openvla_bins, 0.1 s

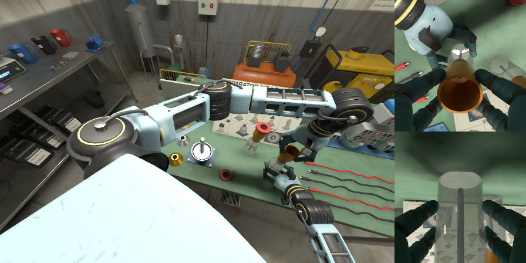R 346 164 599, 1 -34 94, -100 0 1, 48, tips 19 -32 131, 19 32 131, -19 32 131, -19 -32 131. L 345 74 482, 1 59 81, -76 -52 39, 32, tips 18 24 131, 19 -24 131, -19 -25 131, -19 24 131. Base. Camera 637, 0 -60 -80

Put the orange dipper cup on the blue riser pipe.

128 128 128 128 128 128 76 128 128 128 128 128 128 128 128 128 128 128 128 128 129 130 128 128 128 38 128 128 128 128 128 128 128 128 129 128 128 128 128 128 128
